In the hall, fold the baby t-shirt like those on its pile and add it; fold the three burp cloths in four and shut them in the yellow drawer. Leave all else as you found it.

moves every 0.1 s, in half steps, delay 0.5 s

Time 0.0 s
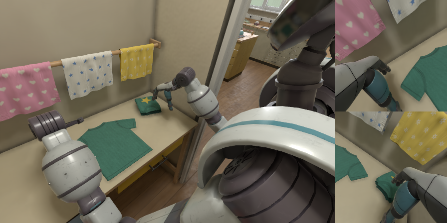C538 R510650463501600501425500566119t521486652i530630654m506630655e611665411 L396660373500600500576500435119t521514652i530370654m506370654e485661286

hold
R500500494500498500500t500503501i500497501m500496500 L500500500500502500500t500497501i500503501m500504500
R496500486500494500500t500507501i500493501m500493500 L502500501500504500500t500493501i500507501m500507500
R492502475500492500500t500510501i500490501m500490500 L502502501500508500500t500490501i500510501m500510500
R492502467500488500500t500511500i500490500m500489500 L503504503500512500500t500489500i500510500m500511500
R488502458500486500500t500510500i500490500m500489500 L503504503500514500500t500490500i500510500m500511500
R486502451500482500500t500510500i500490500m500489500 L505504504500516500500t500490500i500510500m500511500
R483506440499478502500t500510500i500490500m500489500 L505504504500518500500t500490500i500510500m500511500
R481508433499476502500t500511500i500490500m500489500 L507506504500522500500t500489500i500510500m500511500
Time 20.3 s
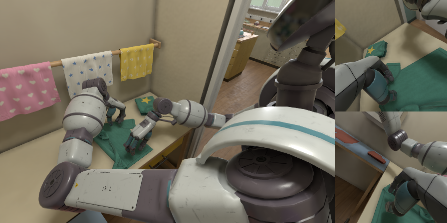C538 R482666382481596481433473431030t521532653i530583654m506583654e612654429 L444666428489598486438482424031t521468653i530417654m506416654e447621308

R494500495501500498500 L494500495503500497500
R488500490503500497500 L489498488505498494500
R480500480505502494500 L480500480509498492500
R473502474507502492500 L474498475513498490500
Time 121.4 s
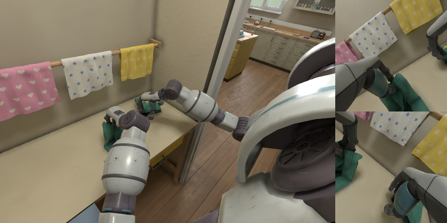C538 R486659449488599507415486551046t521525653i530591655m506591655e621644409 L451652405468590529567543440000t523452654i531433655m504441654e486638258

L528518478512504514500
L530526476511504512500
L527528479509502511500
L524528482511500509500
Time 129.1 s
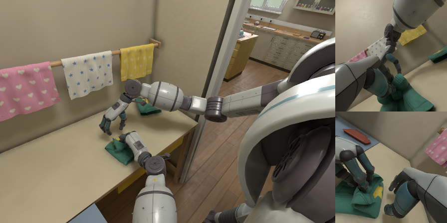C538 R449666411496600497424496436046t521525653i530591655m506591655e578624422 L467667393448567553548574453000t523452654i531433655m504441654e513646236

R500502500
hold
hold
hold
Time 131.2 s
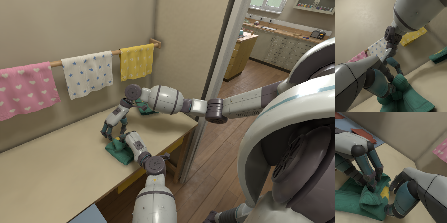C538 R452670406497600498427497432046t521525653i530591655m506591655e581627420 L467667393447566553547575453000t523452654i531433655m504441654e513647236

R506498495
hold
hold
hold
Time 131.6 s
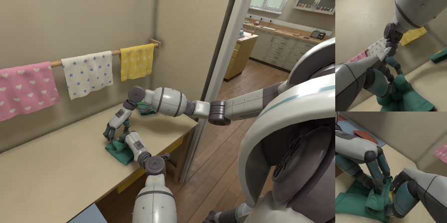C538 R456671403497600497427496432046t521525653i530591655m506591655e585629420 L467667394447566553547575453000t523452654i531433655m504441654e513647236

hold
hold
hold
hold
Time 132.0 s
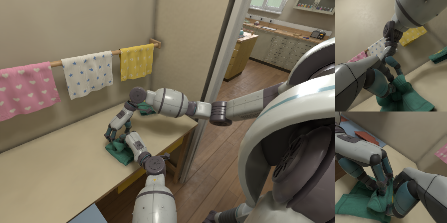C538 R457670402497600497427496432046t521525653i530591655m506591655e586629420 L467667393447567553547575453000t523452654i531433655m504441654e513647236

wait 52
Lt503465484i497523489m503508495
R500498500 L503498500t501483493i498510495m502498498
Lt499504499i498494499m501486501
R500496500 L502498499t498512500i498489499m501485500
L502498499t499514500i498489499m501483500
R500496500 L502498499i499492500m501490500
L502498499t500503500i500497500m500496500
R500498500 L502498499i500500501
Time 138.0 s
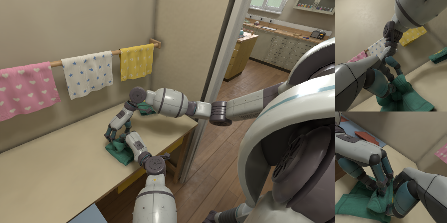C538 R457670402497600497427496432046t521525653i530591655m506591655e586629420 L467667394447566553547575453000t522451653i531430655m505435654e513647236

R500498500 L503498497
R500496500 L506498495t500499500
R503496497 L509496489499500498500
R508498493 L514494485
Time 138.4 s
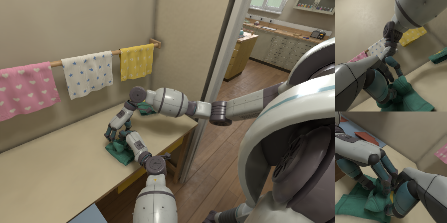C538 R457669402497600497427496432046t521525653i530591655m506591655e586629420 L467666393447566553547575453024t521464653i529420654m506420654e513647236

R512498489 L518494484
R517498485 L520494483497500500500e500494482
R520496483 L518492481e497492481
R521498482 L518492481499500498500e501494480
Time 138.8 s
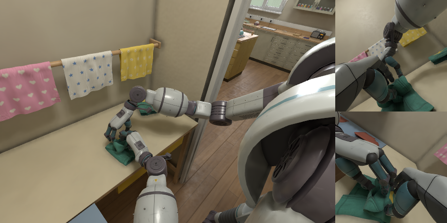C538 R457669402497600497427496432046t521525653i530591655m506591655e586629420 L468666392448567553547574453023t521464653i529420655m506420654e514646234

R521498482 L521494482
R523500480 L522494483
R521498482 L522492483
R521500482 L521494482
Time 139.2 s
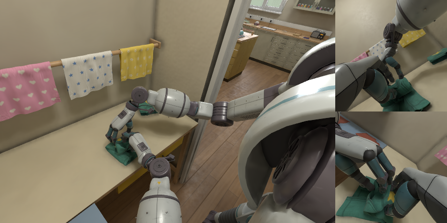C538 R460668399497600497427496432046t521525653i530591655m506591655e589630420 L472664388448568552547574452023t521463653i529420655m506420654e514645231

R521500482 L521496482
R521500482 L520494483
R523502480 L520494483e504492483
R523504480 L520494483
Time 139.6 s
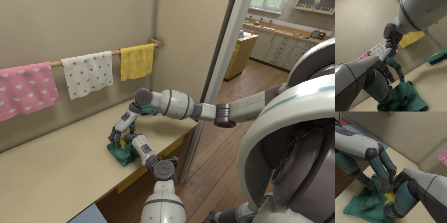C538 R465668395497600498427496432046t521525653i530591655m506591655e593632420 L477663384448568552548573452023t521463653i529420655m506420654e516645227

R520504483 L518496484
R518506484 L518500484
R514504488 L512498489
R509502492 L508496493
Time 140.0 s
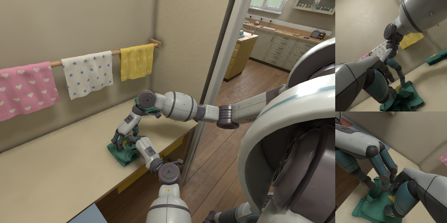C538 R470668391497600497427496432046t521525653i530591655m506591655e597634419 L481662381448568552548573452023t521463653i529420655m506420654e519644223

hold
hold
hold
hold
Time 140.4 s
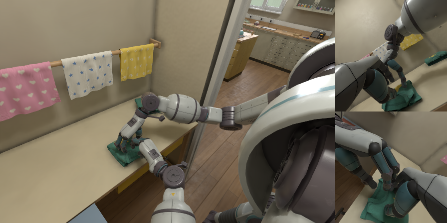C538 R473669388497600498427496432046t521525653i530591655m506591655e601635419 L485661377448568552548573452022t521463653i529420655m506420654e520643220

R495490504
R488482511500502500500
R480474520500506500500
R476474527499510498500
R474476534500514500500
R474480537500518500500
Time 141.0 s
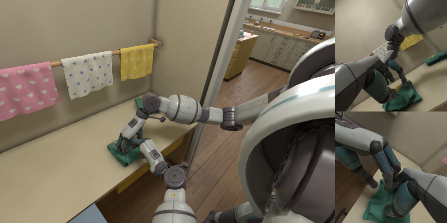C538 R474669387497600497427496432046t521525653i530591655m506591655e601635419 L485661377448568552548573452022t521463653i529420655m506420654e521642219

R475484538500522500500
R475488541500522500500
R477490544500522500500
R479492545501522502500
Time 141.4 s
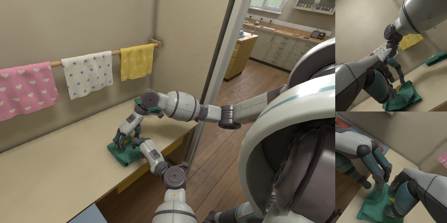C538 R470664392497600497423496436046t521525653i530591655m506591655e597633420 L485661377448568552548573452022t521463653i529420655m506420654e521642220

R482494543501520502500
R485496540500518500500
R488496535500514500500
R493498525503510500500
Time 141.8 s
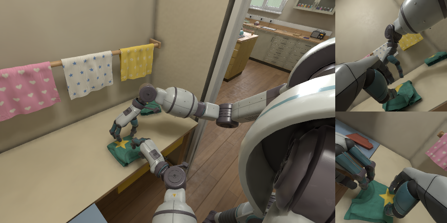C538 R464661400497600497414496449046t521525653i530591655m506591655e595632421 L485661377448568552548573452022t521463653i529420655m506420654e521642220

R496500511503506500500
hold
hold
hold
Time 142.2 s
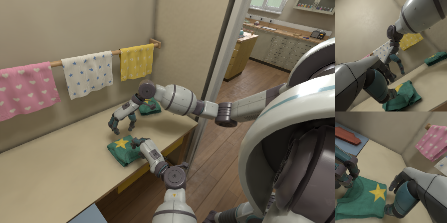C538 R460659409497600498408496461046t521525653i530591655m506591655e594631422 L485661377448568552548573452022t521463653i529420655m506420654e521642220

L497500500
L487502498497498500500
L472502495493496498500
L458502494492494497500e490502506
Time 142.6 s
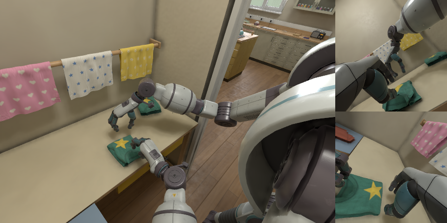C538 R460659412497600499407496465046t521525653i530591655m506591655e594631422 L485661377448568552548573452022t521463653i529420655m506420654e521642220

L442500492490492495500e492504509
L434502489489490494500e491502511
L424496487488490492500e486500512
L420496482486490491500e486500515
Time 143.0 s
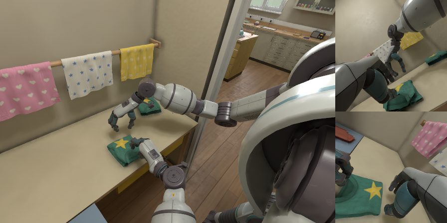C538 R460659412497600499407496465046t521525653i530591655m506591655e594631422 L482661377448570550549572451022t521463653i529420655m506420654e519642220

L418498479482490489500e485502516
L415490479484492488500e483502517
L419486478485494486500e482500516
L425484478485496486500e482500516
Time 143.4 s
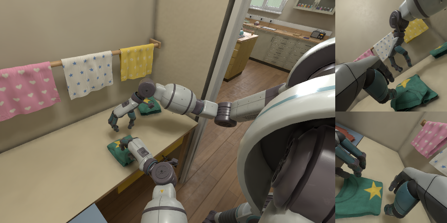C538 R460659412496600499407496465046t521525653i530591655m506591655e594631422 L468661374448575541555566449022t521463653i529420655m506420654e517642222

L431478478488500486500e480500517
L436474479490502485500e482500516
L445472479492504485500e483500515
L451462484494506487500e483498515
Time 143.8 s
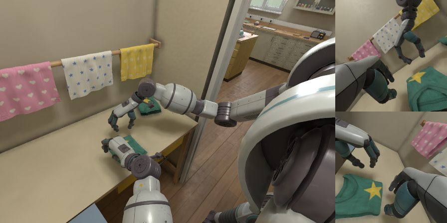C538 R460659412497600499407496465046t521525653i530591655m506591655e594631422 L451661369454584529564554445022t521463653i529420655m506420654e513643225

L461468483495508488500e485498510
L467466486498510491500e487498509
L473470487498510491500e489500509
L478468490501510492500e489498509
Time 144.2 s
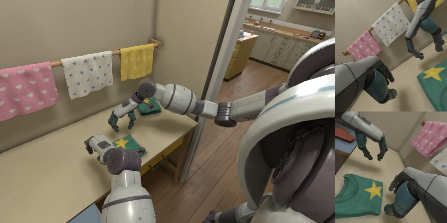C538 R460659412497600499407496465046t521525653i530591655m506591655e594631422 L438656364463590523568543441022t521463653i529420655m506420654e509642228

L485474492500508494500e492498507
L489480494500506497500e494500505
L492486497502504499500e495500504
L496494498
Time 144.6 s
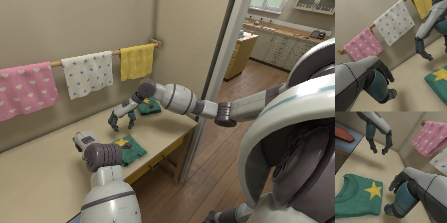C538 R460659412497600499407496465046t521525653i530591655m506591655e594631422 L431649361472593523567536435022t521463653i529420655m506420654e506642230

hold
hold
hold
R500500500499504498500
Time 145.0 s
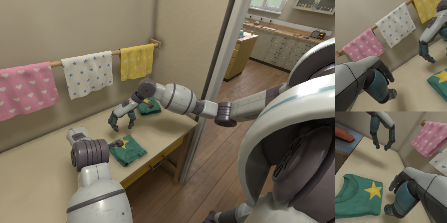C538 R460659412497600499407497465046t521525653i530591655m506591655e594631422 L428645360476594524565534432022t521463653i529420655m506420654e505642231

R499500498499506498500
R496500495499510498500
R496500495500514497500
R496500495499518496500
R495500497499520496500
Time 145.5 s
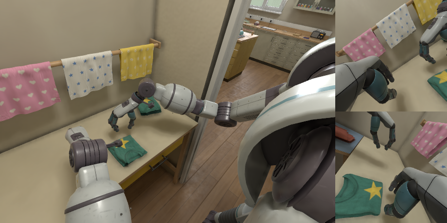C538 R460659412497600499406497466046t521525653i530591655m506591655e594631422 L428644360476594525565534432022t521463653i529420655m506420654e505642231

R495502494499524493500
R493502492499526493500
R492502491499528493500
R495502491499530493500 L500500500
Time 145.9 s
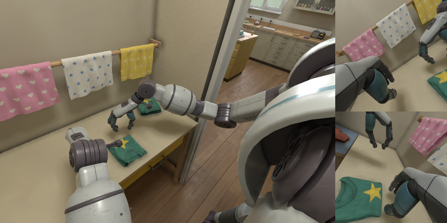C538 R459659411499600498403498475046t521525653i530591655m506591655e593632420 L428644360476594525565534432022t521463653i529420655m506420654e505642231

R495502491499530493500
R496504493499530493500
R496504493499530493500
R495504491499530493500
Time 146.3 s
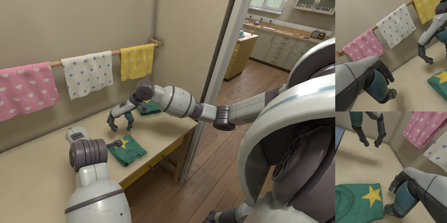C538 R458660410503600496400503494046t521525653i530591655m506591655e591634416 L428644360476594525565534432022t521463653i529420655m506420654e505642231

R496504493499528493500e482500489
R496506493499528493500e486492505
R496508493499530493500e484492503
R499510493498530491500e481492503
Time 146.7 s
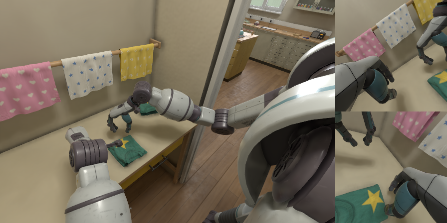C538 R457660408507600494402508516046t521525653i530591655m506591655e588637411 L428644360476594525565534432022t521463653i529420655m506420654e505642231

R498508491498530491500e483488507
R499508493499530493500e480492499
R499508493499530493500
R499514493498528491500
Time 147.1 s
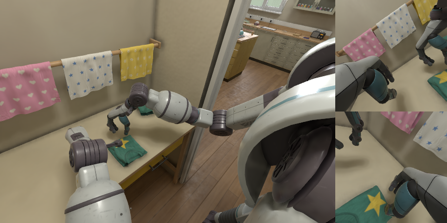C538 R457661406511599490408514537046t521525653i530591655m506591655e584636410 L428644360476594525565534432022t521463653i529420655m506420654e505642231

R499512493499528493500
R499512493499526493500e481496493
R499516493500522494500e485490508
R500520497500514494500e492490509
